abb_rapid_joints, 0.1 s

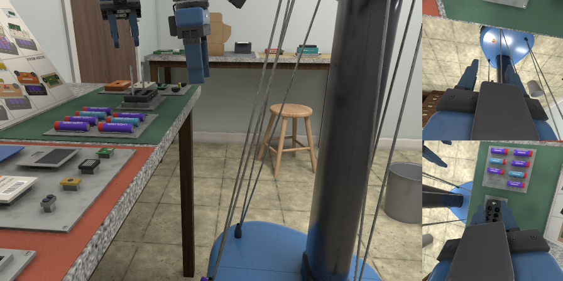R joints -19 13 83 34 -100 -86, 438 35 964, -26 49 -83, 93 37 -7, 36. L joints -13 -27 119 2 -97 11, 240 172 906, -10 -1 -99, -3 -100 2, 60. Torso joints 832. Base. Camera 148 810 1001, 10 -93 -35, -99 -11 0
T_ROB_R: MoveAbsJ [-18.8,13.3,83.1,33.6,-100.4,-86.4], vmax, fine, tool0;
T_ROB_R: g_MoveTo 36.1;
T_ROB_L: MoveAbsJ [-12.5,-27.1,118.7,2.0,-97.0,10.9], vmax, fine, tool0;
T_ROB_L: g_MoveTo 59.7;
Set_torso [831.8];
Set_base [0.0,0.0,0.0];

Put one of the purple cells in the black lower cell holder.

T_ROB_R: MoveAbsJ [-18.8,13.4,83.0,33.6,-100.4,-86.4], vmax, fine, tool0;
T_ROB_L: MoveAbsJ [-12.8,-27.6,118.8,1.8,-99.0,13.3], vmax, fine, tool0;
Set_base [-0.1,0.1,0.0];
